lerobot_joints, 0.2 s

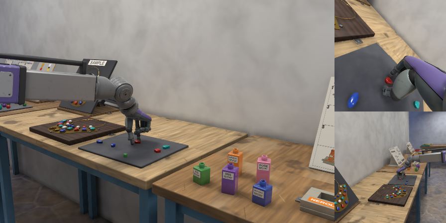R joints 20 83 177 19 -49 -33, 774 -199 23, 0 0 -100, 100 8 0, 11, tips 15 26 122, 15 69 123, 7 36 87, -9 32 78, -18 32 70. Torso joints 589. Base. Camera -114 -868 363, 84 51 -21, 52 -86 0
{"j1.pos": 20.0, "j2.pos": 82.5, "j3.pos": 177.5, "j4.pos": 19.2, "j5.pos": -49.4, "j6.pos": -32.5, "grip.pos": 12, "thumb_x.pos": 15.1, "thumb_y.pos": 26.0, "thumb_z.pos": 122.0, "index_x.pos": 15.2, "index_y.pos": 69.1, "index_z.pos": 123.0, "middle_x.pos": 6.7, "middle_y.pos": 35.9, "middle_z.pos": 87.0, "ring_x.pos": -8.6, "ring_y.pos": 31.6, "ring_z.pos": 78.0, "little_x.pos": -18.5, "little_y.pos": 32.2, "little_z.pos": 70.0, "t1.pos": 589.3, "forward.pos": 0.0, "left.pos": 0.0, "turn_left.pos": 0.0}

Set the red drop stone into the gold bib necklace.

{"j1.pos": 20.0, "j2.pos": 82.4, "j3.pos": 177.5, "j4.pos": 19.2, "j5.pos": -49.3, "j6.pos": -32.6, "grip.pos": 10, "thumb_x.pos": 15.1, "thumb_y.pos": 28.0, "thumb_z.pos": 122.1, "index_x.pos": 15.2, "index_y.pos": 65.2, "index_z.pos": 123.0, "middle_x.pos": 6.7, "middle_y.pos": 36.0, "middle_z.pos": 87.2, "ring_x.pos": -8.7, "ring_y.pos": 31.7, "ring_z.pos": 77.3, "little_x.pos": -18.0, "little_y.pos": 32.5, "little_z.pos": 69.7, "t1.pos": 589.3, "forward.pos": 0.0, "left.pos": 0.0, "turn_left.pos": 0.0}
